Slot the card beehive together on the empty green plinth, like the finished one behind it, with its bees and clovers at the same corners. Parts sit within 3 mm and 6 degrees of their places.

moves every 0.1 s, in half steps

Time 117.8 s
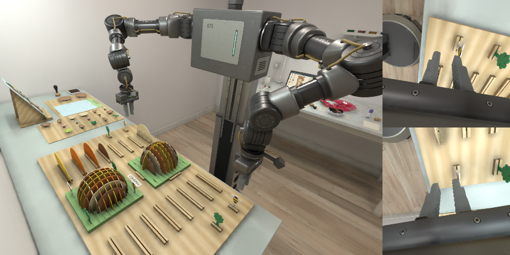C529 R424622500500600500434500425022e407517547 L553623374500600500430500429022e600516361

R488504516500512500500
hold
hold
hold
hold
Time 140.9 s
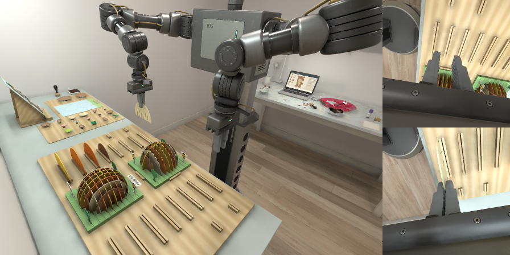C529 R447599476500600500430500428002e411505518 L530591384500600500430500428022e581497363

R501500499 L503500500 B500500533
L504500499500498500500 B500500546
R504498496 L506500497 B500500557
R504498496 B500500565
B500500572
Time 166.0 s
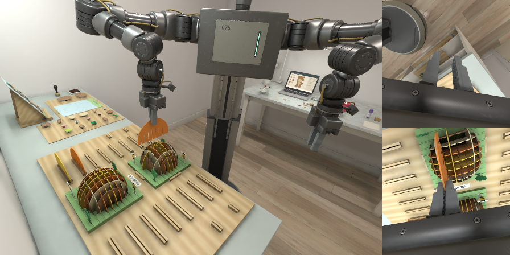C529 R469596429500600500571500430002e417503449 L612591391500600500487500401022e666497404

R501520501
R499508501
hold
hold
hold
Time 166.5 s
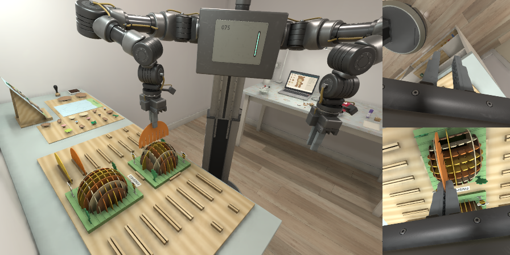C529 R469599429500600500571500430002e417505448 L612591391500600500487500401022e666497404

R500504500
R500510500
R500524500
R500538500
R500548500
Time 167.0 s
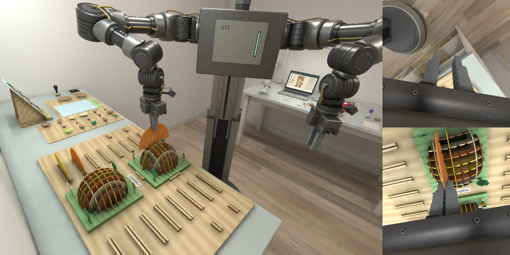C529 R469603429500600500572500430002e418508447 L612591391500600500487500401022e666497404

R500548500
R499542501
R499532501
R499524501
R499522501e506510495
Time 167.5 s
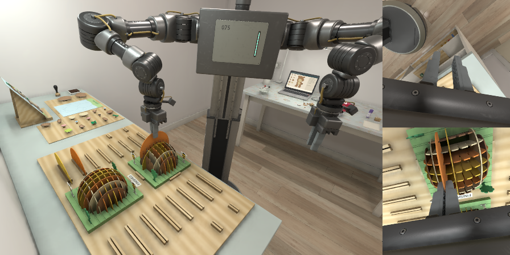C529 R469611429500600500571500430002e418514447 L612591391500600500487500401022e666497404

R500520500
R500518500
R500514500
hold
hold
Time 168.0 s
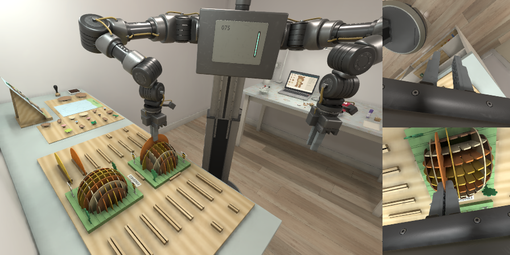C529 R469615429500600500571500430002e419516446 L612591391500600500487500401022e666497404

hold
R500500500500500500510
R500500500500500500507
hold
hold
R500494500
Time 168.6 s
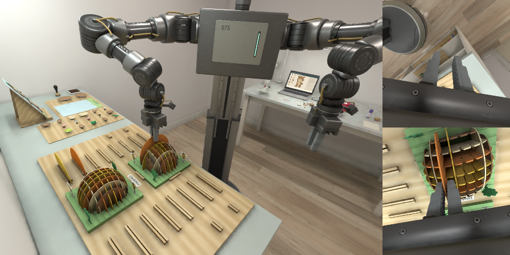C529 R469615429500600500571500430007e419516446 L612591391500600500487500401022e666497404

R500470500
R499446501
R494452508
R489480515
R489510512
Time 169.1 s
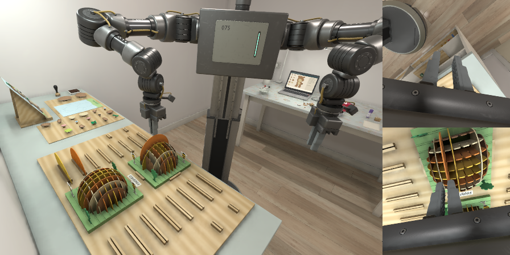C529 R468607430500600500572500430007e417511448 L612591391500600500487500401022e666497404

R493528507
R497536500
R500536500
R500538500
R500538500
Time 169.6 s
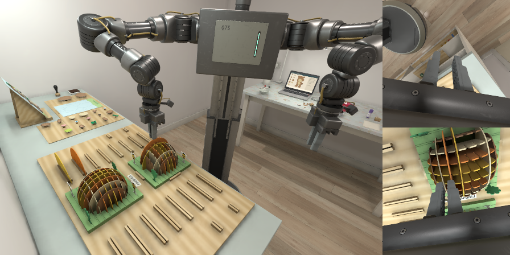C529 R467614431500600500571500430007e417516449 L612591391500600500487500401022e666497404

R500532500e502516496
R500522500e506512495
R500512500e504506496
Re501504499
hold
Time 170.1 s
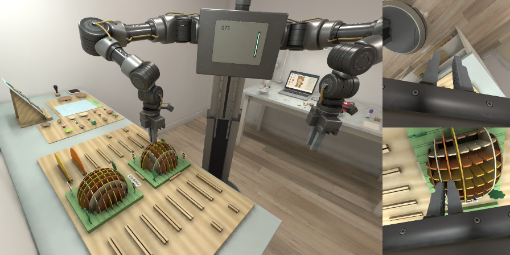C529 R467619431500600500571500430007e417519448 L612591391500600500487500401022e666497404

hold
hold
R500492500
R499478499
R496458498
R486446499500504500500
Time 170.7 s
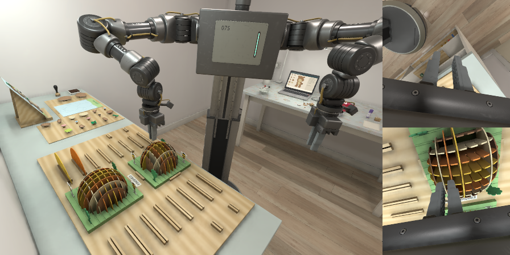C529 R467614431500600500571500430007e417516449 L612591391500600500487500401022e666497404

R463452498500522500500
R438468494500542500515
R411490491500558500500e459486569
R397506487500564500500e459496571
R389514487500568500500e465502572
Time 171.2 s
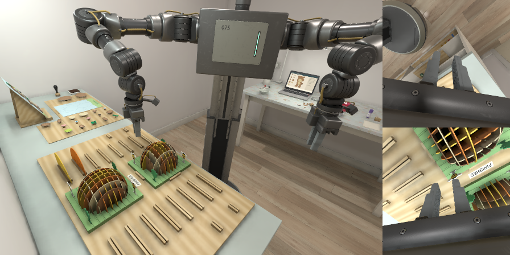C529 R449609429500600500538500408022e409511462 L612591391500600500487500401022e666497404

R390514488500568500500e471506563
R390514488499568501500e476506554
R390514488499566501500e482506546
R390514488500566500500
R389514487500568500500
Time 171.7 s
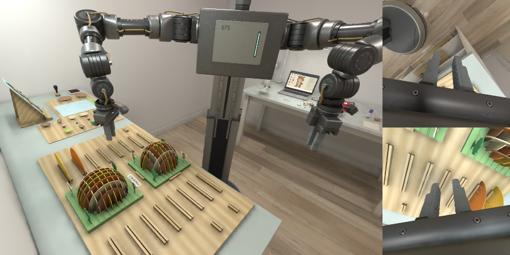C529 R425612426501600500489500401022e403513475 L612591391500600500487500401022e666497404

R389514487500568500500
R390514488501566501500
R397512487501562501500
R411510491500554503500
R437508492499540501500
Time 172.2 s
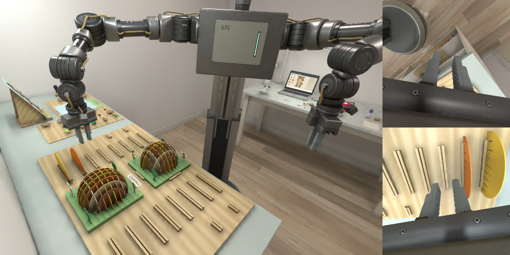C529 R399615423501600500439501421022e403515476 L612591391500600500487500401022e666497404

R458504495499526501500
R480502496499514501500
R493500498
R500500500500500500500
hold
hold
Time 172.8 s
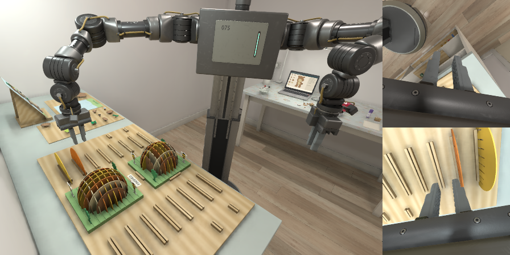C529 R394616423500600500430500429022e403516475 L612591391500600500487500401022e666497404

R493502493
R487506485e507496475
R476516476e515504465
R472524471
R479540479
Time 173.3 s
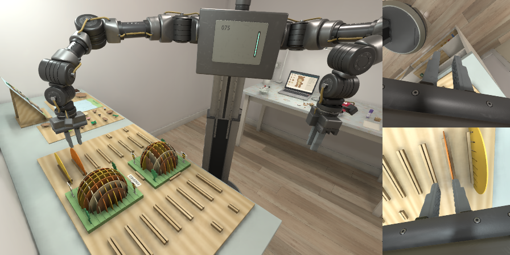C529 R390619419500600500430500429022e406517469 L612591391500600500487500401022e666497404

R491550490
R499548499
R500534500
R501518501
hold
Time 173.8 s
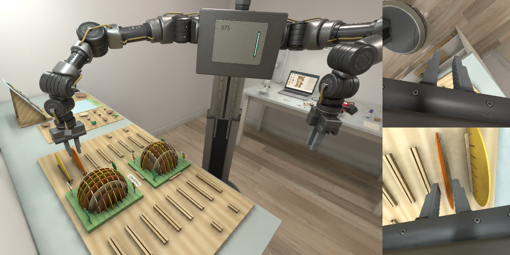C529 R388628417500600500430500429022e408523465 L612591391500600500487500401022e666497404

R500500500
R500498500500500500478
hold
hold
hold
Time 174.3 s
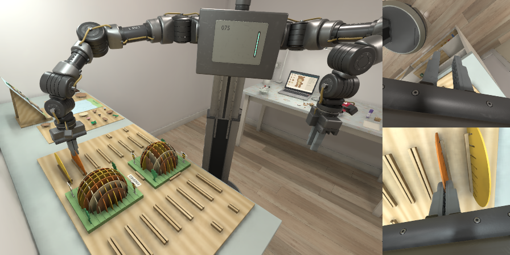C529 R388628417500600500430500429002e408523465 L612591391500600500487500401022e666497404

hold
hold
R500488500
R500470500
R501442501
R506422500500498500500
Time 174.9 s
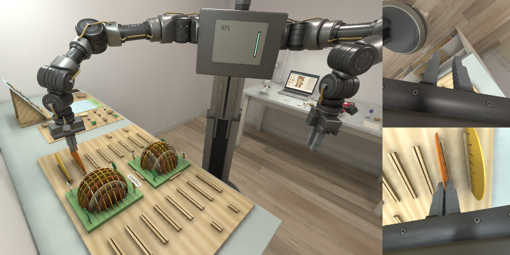C529 R388621417500600500430500429002e407520466 L612591391500600500487500401022e666497404

R524416500500488500500
R549424501500476500500
R578440503500462500500e490460525 Le500500500
R602452503500450500500
R613462504501444499500
